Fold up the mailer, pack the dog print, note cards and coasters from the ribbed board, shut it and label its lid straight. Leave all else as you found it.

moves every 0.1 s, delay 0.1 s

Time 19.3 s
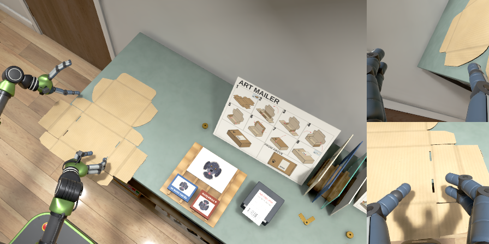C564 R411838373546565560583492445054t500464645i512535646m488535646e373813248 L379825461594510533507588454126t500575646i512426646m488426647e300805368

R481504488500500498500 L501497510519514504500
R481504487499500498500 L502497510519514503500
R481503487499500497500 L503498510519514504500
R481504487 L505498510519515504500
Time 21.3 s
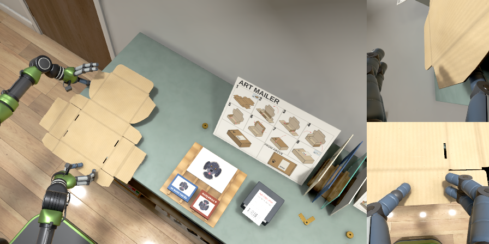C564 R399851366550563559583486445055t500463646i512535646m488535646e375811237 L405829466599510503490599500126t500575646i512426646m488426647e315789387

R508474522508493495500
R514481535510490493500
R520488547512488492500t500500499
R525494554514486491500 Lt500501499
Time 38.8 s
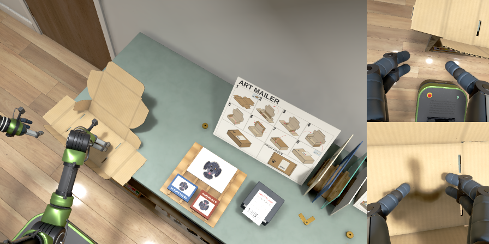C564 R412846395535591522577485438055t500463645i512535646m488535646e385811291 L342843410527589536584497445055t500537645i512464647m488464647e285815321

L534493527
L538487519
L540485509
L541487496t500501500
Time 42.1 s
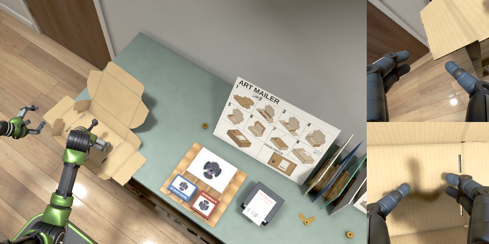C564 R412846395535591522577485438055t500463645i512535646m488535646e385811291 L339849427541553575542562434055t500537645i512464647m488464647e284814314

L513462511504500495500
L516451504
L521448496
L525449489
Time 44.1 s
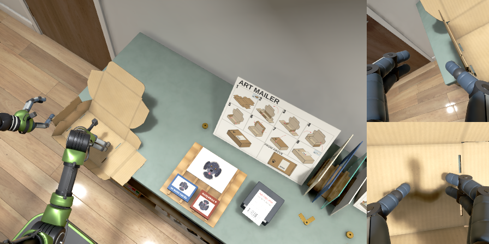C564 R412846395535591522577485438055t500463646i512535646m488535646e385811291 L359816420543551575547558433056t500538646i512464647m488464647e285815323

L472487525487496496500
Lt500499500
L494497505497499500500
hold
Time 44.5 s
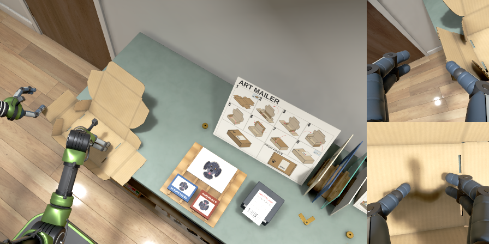C564 R412846395535591522577485438055t500463646i512535646m488535646e385811291 L350812427543559569552546428056t500537646i512464647m488464647e290815332

hold
Rt500490501
R499506497 L502499498497497500500t500508500i500492500m500492500
R500495496 L505499493493491499500t500516500i500484500m500483500
R505482491498500500500 L508499488488487498500t500524500i500476500m500476500
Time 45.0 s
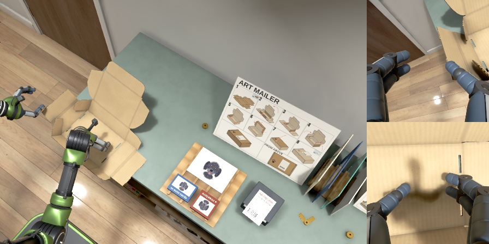C564 R412846395535591522577485438055t500463646i512535646m488535646e385811291 L350812427542559569553546428058t500538646i512463647m488463647e290815333

R514470482501500503500t500493501 L509498484486484497500t500526500i500475500m500473500
R525462473505500506500t500502500 L509498482484483497500t500520500i500481500m500481500
R533462465507500508500t500508499 L509498482484482497500i500488500m500488500
R540466463508501509500 L509498483484482497500t500508499i500491499m500492499
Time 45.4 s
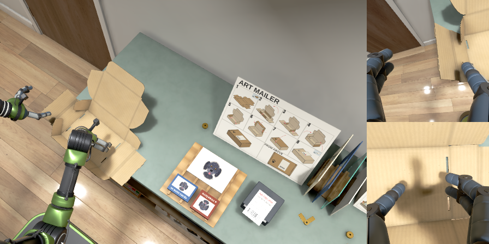C564 R417837390531592523578489438062t500456647i512535646m488535646e387812288 L353812423531570565567532433120t500569646i512433647m488432647e291815334

R545472463508501509500t500506499 L509499483484483497500
R549478464507501509500 L509499484484483497500
R552483465506500508500 L509499484484483497500
R554487466506500507500 L509498484484482497500
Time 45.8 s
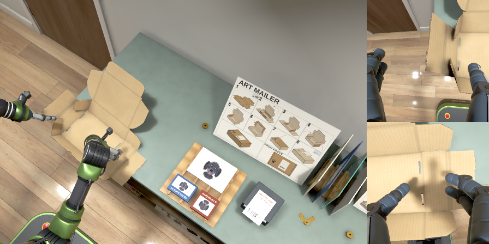C564 R429829379523593530578502437055t500463646i512535646m488535646e390812284 L355812418522579558579520442126t500575645i512426647m488426647e292815335

R555489467506500507500 L509499484484482497500
R546492472505500506500 L509499484484483497500
R530495482 L509499484484483497500
L509500484484483497500
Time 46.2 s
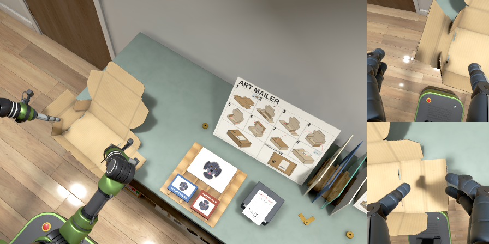C564 R446825369515592537577513438055t500463646i512535646m488535646e396812282 L358812413515587546590508456126t500575645i512426647m488426646e295814338

R504499497 L509501484484482498500
L509502484484482498500
L511503484485482499500
L512505484485481499500
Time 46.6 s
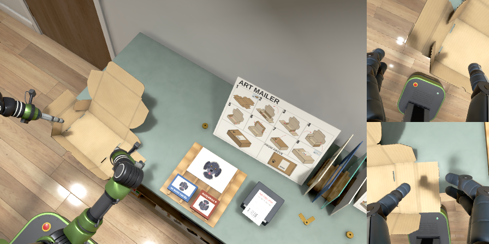C564 R450824367513592538577514438055t500463646i512535646m488535646e398811282 L361813407509594532597499474126t500575645i512426647m488426646e298814340

L515507483486481500500
L517511483486481502500
L520515482487481504500
L522520483488481506500
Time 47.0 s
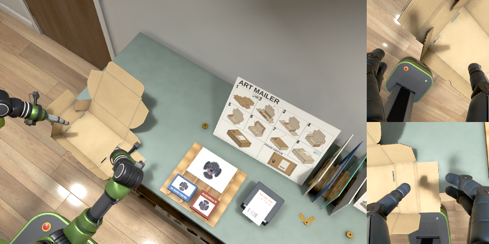C564 R450824367513592537577514438055t500463646i512535646m488535646e398811282 L366815402504598517600497496126t500575645i512426647m488426646e300813342

L526524483489481508500
L528527483490481509500
L529530482490481510500
L524525485492484509500
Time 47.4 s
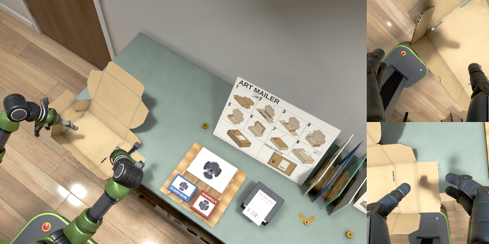C564 R450824367514592537577514438055t500463646i512535646m488535646e398811282 L373822396493600504598506517126t500575645i512426647m488426646e305812343

hold
L506506495
hold
hold
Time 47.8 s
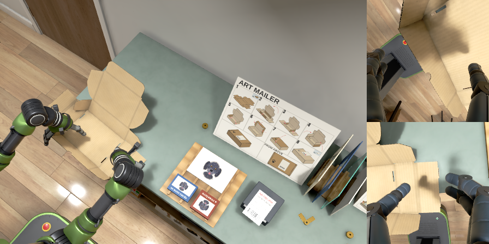C564 R450824367513592537577514438055t500463646i512535646m488535646e398811282 L380829392485599495594516530126t500575645i512426647m488426646e310811344

hold
hold
L499500500
hold
R499499500 L498500500
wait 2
R499500500
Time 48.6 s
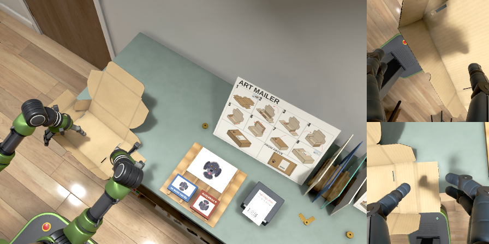C564 R450824367513592537577514438055t500463646i512535646m488535646e398811282 L379829392485599495594516530126t500575645i512426647m488426646e310811344

L499499499
hold
R502501502 L499502499
R516508513499500501500 L498519500
R532516527497500502500 L498536500
R544523537496500503500 L498543500
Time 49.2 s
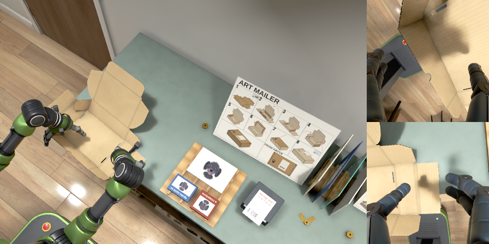C564 R452826370513592537577514438055t500463646i512535646m488535646e401810286 L379832392485599495594516530126t500575645i512426647m488426646e308812343

R549527542496500503500 L499539500
R548529543497500502500 L499532500
R542530542497500502500 L499526500
R521531537 L498517499
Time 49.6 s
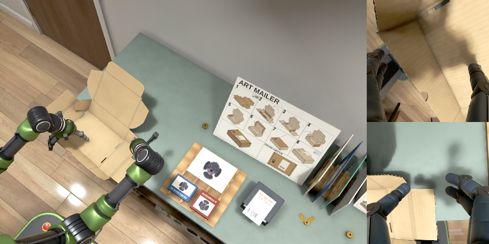C564 R466834381510594533576514437055t500463646i512535646m488535646e412803295 L379843392485599495594516530126t500575645i512426647m488426646e305812341

R497531530 L498511499
R476524522
R464515514500500500500
R462505498
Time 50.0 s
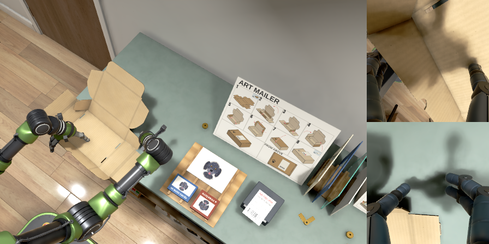C564 R469844392508595531576514437055t500463646i512535646m488535646e417798303 L379846392488599496595512530126t500575645i512426647m488426646e303813339

R463500483
R464492475
R462487476
R460482486
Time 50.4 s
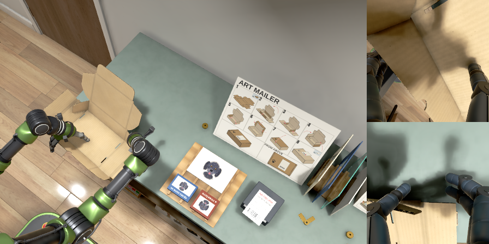C564 R457844389508595531576514437054t500464645i512535646m488535646e408804297 L379846393489599497595511530126t500575645i512426647m488426646e303813339

R459480497
R458484509t500499500
R460489514
R473487495502500498500
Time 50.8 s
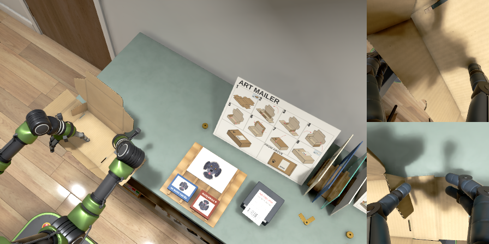C564 R443838387509595531576514437054t500464645i512535646m488535646e400808293 L379846393489599497595511530126t500575645i512426647m488426646e303813339

R486483469504500497500
R495480446505501496500t500498500
R496480437505502495500
R487484436503503494500t500499500
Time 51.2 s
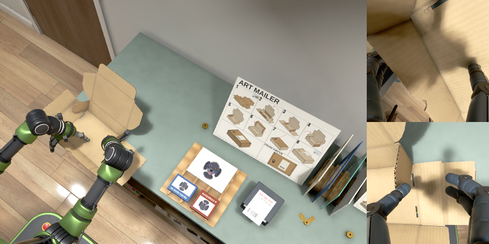C564 R437833378512593535576514437055t500463645i512535646m488535646e392812282 L379846393490599497595511530126t500575645i512426647m488426646e303813339

R478489437501504493500t500501500
R469494439500505493500t500501500
R465497440499506493500
R463501441499506493500
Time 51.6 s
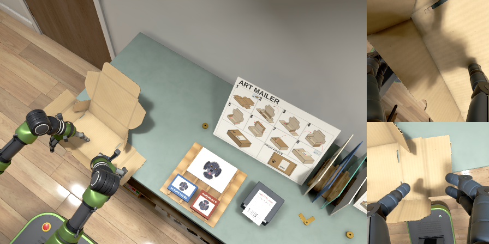C564 R431829358521591536574510434055t500463645i512535646m488535646e378815264 L379846393489599497595511530126t500575645i512426647m488426646e303813339

R463506445499506494500
R470519460499504495500
R479532478
R491540497500501498500
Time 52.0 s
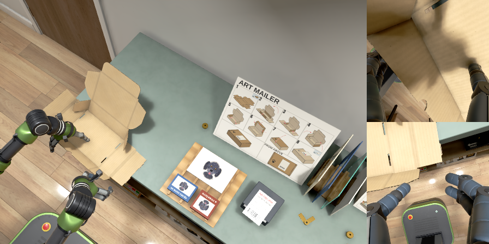C564 R421831342528590535571505430055t500463645i512535646m488535646e366813250 L379846392489599497595511530126t500576645i512426647m488426646e303813339

R501540511
R512527523
R520512530 Lt500499501
R520496535
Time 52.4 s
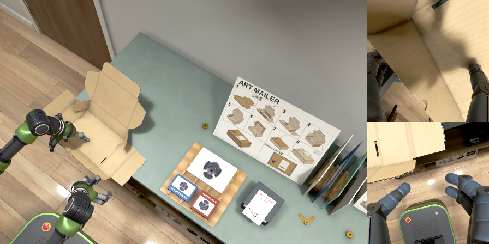C564 R419843343530589534570504429055t500463645i512535646m488535646e363812246 L379846392489599497595511530126t500576645i512426647m488426646e303813339

R515486537
R505482539
R495482540
R483486539
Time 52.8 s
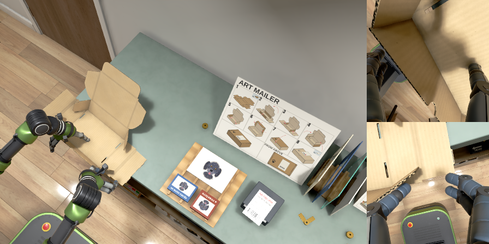C564 R425840355530589534570503429054t500464645i512535646m488535646e372814256 L379846393489599497595511530126t500575646i512426647m488426646e303813339

R478490534t500498500
R488489518500497496500
R504487500501494491500t500497500
R518483486502491488500
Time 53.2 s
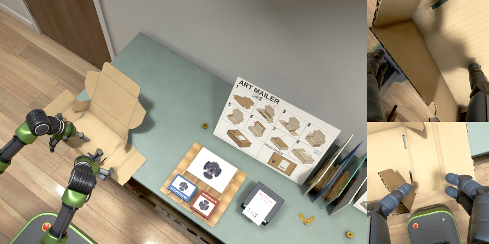C564 R420836366532588534571502430054t500464645i512535646m488535646e377815262 L379846393489599497595511530126t500575646i512426647m488426646e303813339

R524482480502490487500 Lt500499500
R526481478502489486500
R525483479502490486500t500500501
R518488485501493490500t500501500
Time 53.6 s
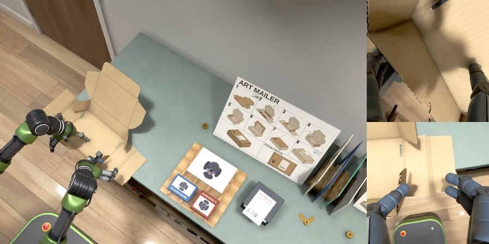C564 R427830360540582541579492439056t500462645i512535646m488535646e375815259 L379846393489599497595511530126t500576645i512426647m488426646e303813339

hold
hold
hold
hold
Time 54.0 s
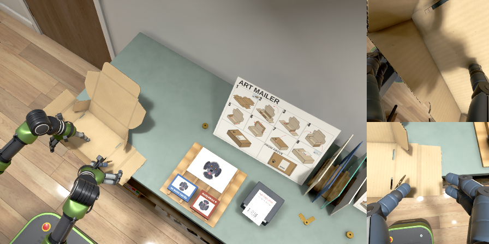C564 R431827357543579543581488442055t500463645i512535646m488535646e374815259 L379846393489599497595511530126t500576645i512426647m488426646e303813339

Lt500498501
hold
hold
R501500501
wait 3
R502506494499496493500
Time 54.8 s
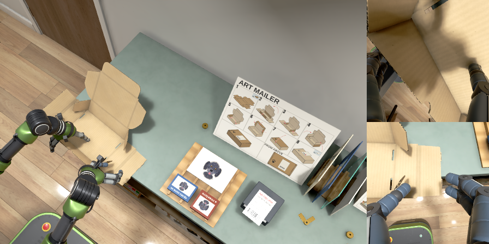C564 R431827357543579543581488442055t500463645i512535646m488535646e374815259 L379846393489599497595511530126t500575645i512426647m488426646e303813339

R502512488499493487500
R502517483498491482500 Lt500498501
R502518481498490480500
R503519481498490479500
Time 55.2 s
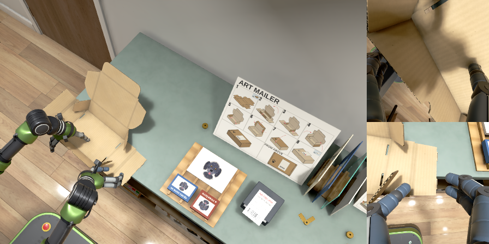C564 R432831354551573546582476448055t500463645i512535646m488535646e371814254 L379846393489599497595511530126t500575645i512426647m488426646e303813339

R503519481498490479500
R503519481498490479500
R503519481498490479500
R504522481498490479500
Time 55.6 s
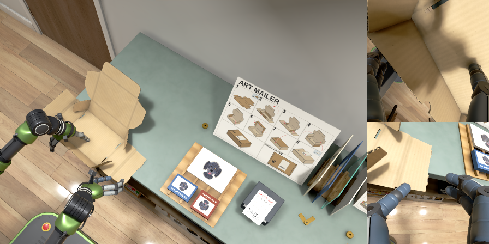C564 R433836348561561551579456458055t500463645i512535646m488535646e364812245 L379846393489599497595511530126t500576645i512426647m488426646e303813339

R505526483499490480500
R507533491499492485500
R510537501499495490500 Lt500497502
R516529512
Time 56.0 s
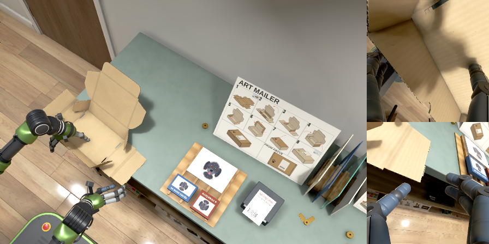C564 R435846343567548557572439467055t500463645i512535646m488535646e357809238 L379846393489599497595511530126t500576645i512426647m488426646e303813339

R521515519
R521494521
R516478518 Lt500497501
R507463514
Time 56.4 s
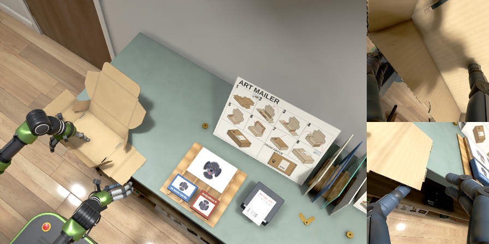C564 R442848349567546558571437468055t500463645i512535646m488535646e362811245 L379846393489599497595511530126t500575646i512426647m488426646e303813339

R498454512500500501500
R490449514501500504500
R485449517501499508500 Lt500497501
R480452521502498513500 Lt500497501
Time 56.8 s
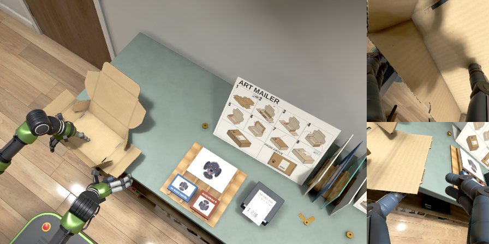C564 R440835353566548558572439468055t500463645i512535646m488535646e365812247 L379846393489599497595511530126t500575646i512426647m488426646e303813339

R477457523502497517500
R482470518502498514500
R489483511
hold
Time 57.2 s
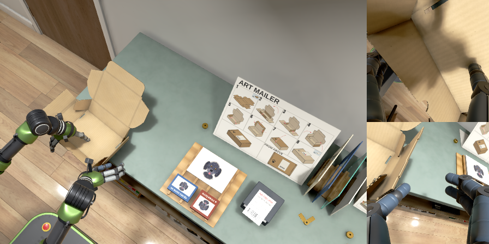C564 R434822359557556560581451469055t500463645i512535646m488535646e371814254 L379846393489599497595511530126t500575645i512426647m488426646e303813339

Lt500497501
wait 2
Li500504500m500504500
Rt500500501 Li500517505m500518505
Li500520505m500520505
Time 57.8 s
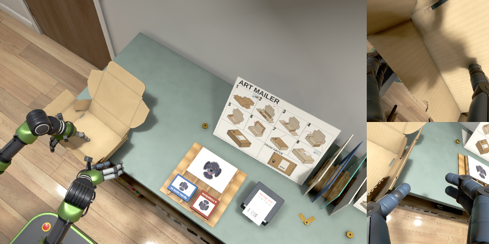C564 R433821360556557561582453469055t500463645i512535646m488535646e372814255 L379846393489599497595511530126t500575645i512427647m488427647e303813339

Li500520504m500520504
Li500518502m500518502
Li500514501m500514501
Li500517500m500511499
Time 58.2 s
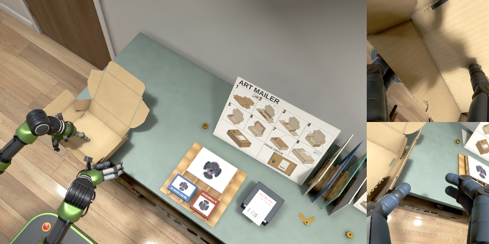C564 R433821360556557561582453469055t500464646i512535646m488535646e372814255 L379846393489599497595511530109t500576645i512449651m488450652e303813339

Li500519500m500508499
Rt500500499 Li500518499m500507499
Li500514498m500507498
Li500506498m500506498
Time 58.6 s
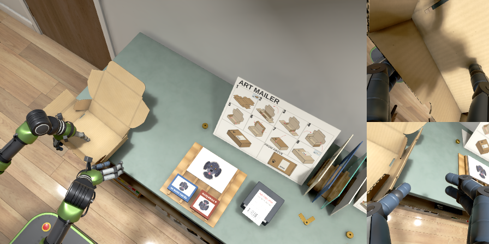C564 R433821360556557561582453469054t500464646i512535646m488535646e372814255 L379846393489599497595511530094t500576645i512467652m488462651e303813339

Li501499499m500505497
hold
Rt500499500 Li500499500m500504498
L499505500498502507500i500502500
L500503501497503511500
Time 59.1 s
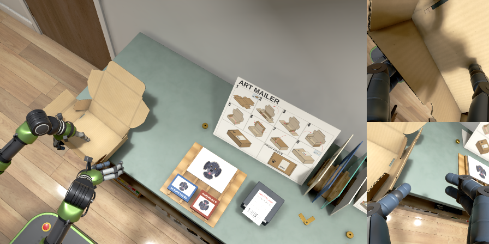C564 R433821360556557561582453469054t500464645i512535646m488535646e372814255 L379846393489599497595511530088t500576645i512471650m488470647e303813339

L501501503496505515500i500503499
Rt500499500 L502499504495506518500i500505499
L502499504495506519500i500507498
L503499504495507519500
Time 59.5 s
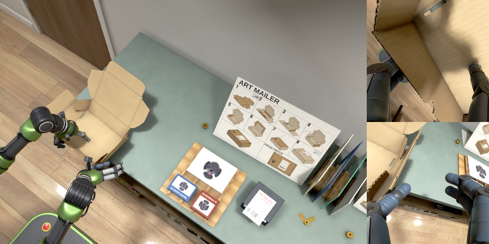C564 R433821360556557561582453469054t500464645i512535646m488535646e372814255 L380844394481598496595520526086t500575645i512473649m488472647e308812343

L503500504495507519500
Rt500498500 L502500505495507520500
L501501504495506518500
L500504502
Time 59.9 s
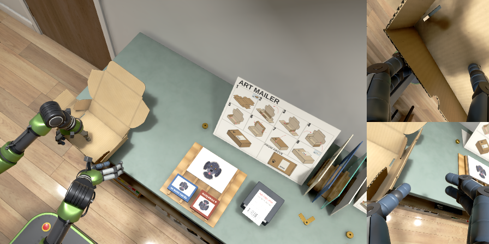C564 R433821360556557561582453469054t500464645i512535646m488535646e372814255 L381842395467594494592534519085t500575645i512475649m488472647e316808348

hold
Rt500499501
hold
hold
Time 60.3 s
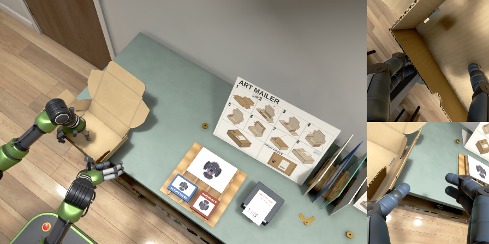C564 R433821359556557561582453469056t500463646i512535646m488535646e372814255 L381840396461592493591539516085t500575645i512474649m488472647e319807350

R501501504502502507500
R501501507503504514500t500501500
R502502510505506520500
R502502511506507522500
R501502512506507523500
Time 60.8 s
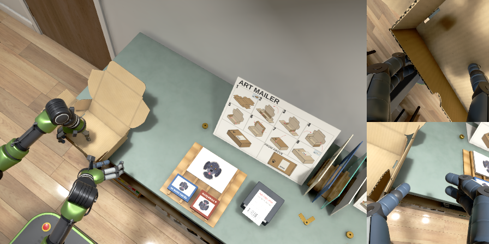C564 R433822361551562560586464465055t500463646i512535646m488535646e373815258 L381840396461592493590539516085t500575645i512474649m488472647e320807350

R500502513505508522500
R500502515504508522500
R499502516504508522500
R498502518503509523500t500500499
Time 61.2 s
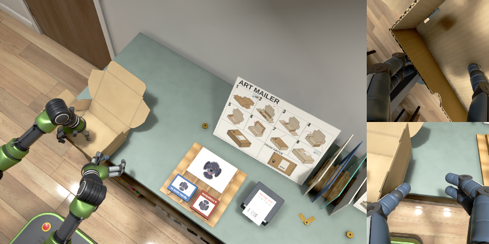C564 R433823365539569560589488456055t500464646i512535646m488535646e376815262 L381840396461592493590539516085t500575645i512474649m488472647e319807350

R497502519503509523500
R496502521502509522500
R495503522501509522500t500499500
R493503527499508521500
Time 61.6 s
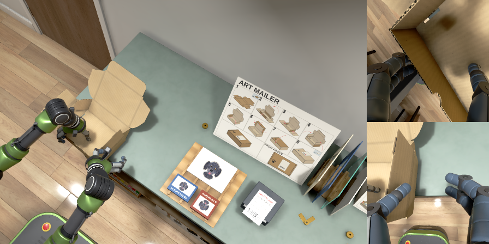C564 R432823371526576560584512447054t500464645i512535646m488535646e381815267 L381840396461592493590539516085t500575645i512474649m488472647e319807350

R491505532497507519500t500498500
R486510535493504512500
R482516534489501505500
R481525528486499498500t500497501
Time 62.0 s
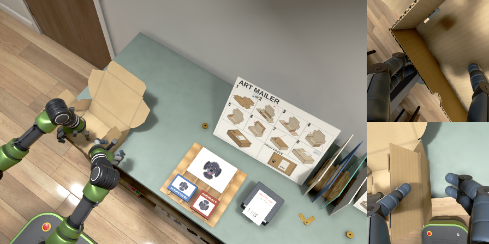C564 R429825380514582555575528440053t500465645i512535646m488535646e386814274 L382840396461592493590539516085t500575645i512474649m488472647e319807350

R483531521485499495500t500496501
R488527513489499495500t500495501
Rt500495501
hold
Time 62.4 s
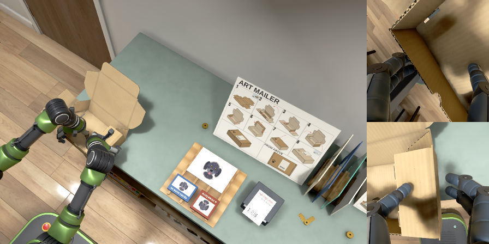C564 R424832387516589544576517437053t500465645i512535646m488535646e388813281 L381840396461592493590539516085t500575645i512474649m488472647e320807350

Rt500493502
hold
hold
hold
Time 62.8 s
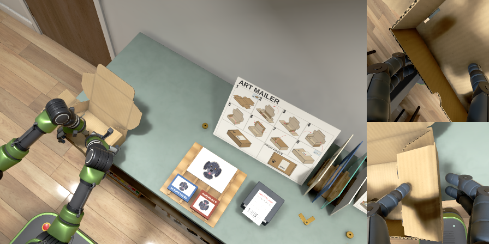C564 R423834388516589543576516437056t500462645i512535646m488535646e388813282 L381840396461592493590540516085t500575645i512474649m488472647e320807350

hold
R500503500499500499500t500498501 L494499499t500499501i500503500
R501500500500500500500 L492489499499501506500t500499500i500499500
Rt500499501 L491475501501501501500t500500501i500498500m500498500
R501499499 L492461503503500494500i500494499m500494500
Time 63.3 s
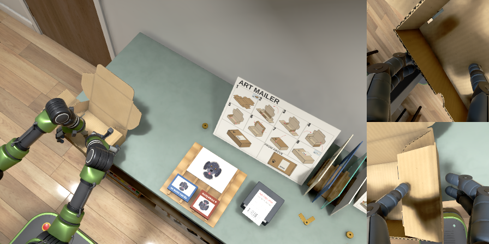C564 R424834388515589543576517437058t500460646i512535646m488535646e388813282 L380838396459591493590542515085t500575645i512474649m488472647e320807350

Rt500501500 L493452506506500486500t500501500i500481498m500478500
Rt500502500 L495448509507499482500i500468498m500463500
Rt500503499 L500443514509499481500i500464499m500462500
Rt500503499 L504438519510498482500i500471499
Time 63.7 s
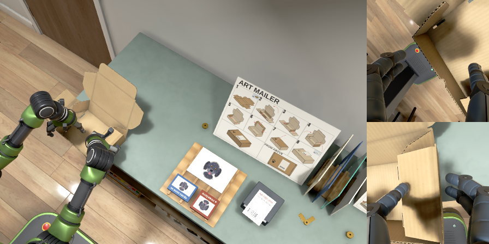C564 R424833388516589543576517437058t500461646i512535646m488535646e388813282 L379822399476597500595524519117t500576646i512445649m488438648e317808350

Rt500504499 L510436522510497486500m500488498
L514436525511497489500i500490498m500496499
Rt500504500 L518438526511496492500
L520440528510497493500i500497499
